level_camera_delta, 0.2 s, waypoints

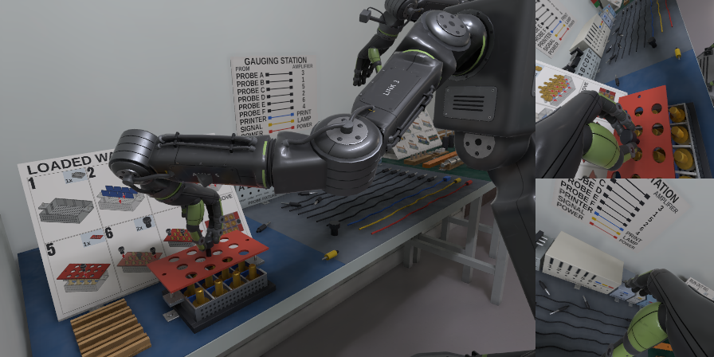R 307 31 1071, 0 100 0, -39 0 92, 96, tips 15 -12 123, 21 106 124, 4 106 125, -13 107 122, -28 104 102. L -131 287 580, 3 100 6, -43 7 -90, 15, tips 15 -30 124, 24 -58 125, 5 -60 125, -11 -43 56, -22 -42 51. Base. Camera 394, -2 29 96, 100 6 0

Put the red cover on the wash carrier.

R501500499500500500500 L513505484500500500486t503473490i497512495m500513494r500500500l501501500 B500500500
